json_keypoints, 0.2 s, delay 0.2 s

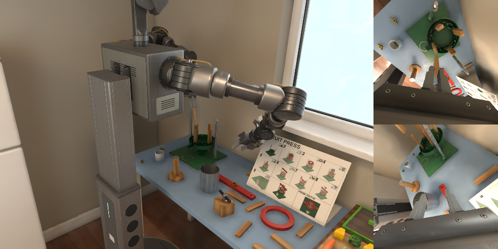R 428 -262 987, 1 70 -72, 86 -37 -35, 46. L 470 110 1086, 0 -20 -98, 68 -72 15, 11. Base. Camera -642 -1034 1667, 62 67 -40, 74 -68 1
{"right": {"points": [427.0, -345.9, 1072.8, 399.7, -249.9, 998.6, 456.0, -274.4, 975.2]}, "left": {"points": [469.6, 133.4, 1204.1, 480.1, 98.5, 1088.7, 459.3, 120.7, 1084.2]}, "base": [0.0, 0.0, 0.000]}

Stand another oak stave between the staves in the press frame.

{"right": {"points": [379.6, -424.1, 1042.7, 357.8, -344.6, 948.9, 402.4, -390.9, 924.5]}, "left": {"points": [489.9, 131.0, 1202.2, 497.8, 125.0, 1082.2, 480.9, 135.7, 1082.2]}}
